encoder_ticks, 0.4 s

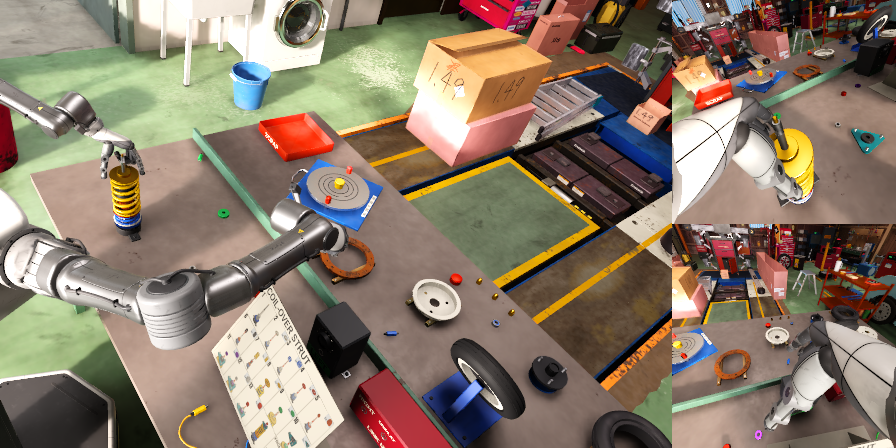R joints 42 124 -50 93 -74 43 -117, 527 -631 1238, 40 29 -87, 52 -85 -4, 74, tips 9 -10 133, 16 112 134, 7 47 81, -11 43 74. L joints 79 65 -85 126 69 -35 60, 564 63 1044, -23 -31 -92, -81 59 1, 65, tips 10 4 134, 16 -106 135, 7 -47 80, -11 -43 71. Torso joints 761. Base. Camera -357 -916 2171, 70 21 -68, 46 -86 21
2531,3453,1474,3105,1204,2540,722,74,9,-10,133,16,112,134,7,47,81,-11,43,74,2948,2787,1083,3484,2834,1654,2729,65,10,4,134,16,-106,135,7,-47,80,-11,-43,71,761,0,0,2048

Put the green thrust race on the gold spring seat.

2527,3447,1480,3110,1194,2539,733,68,9,-6,134,16,105,136,6,47,81,-11,43,72,2955,2790,1084,3483,2847,1652,2723,65,10,5,134,16,-107,135,7,-47,80,-11,-44,71,761,0,0,2048
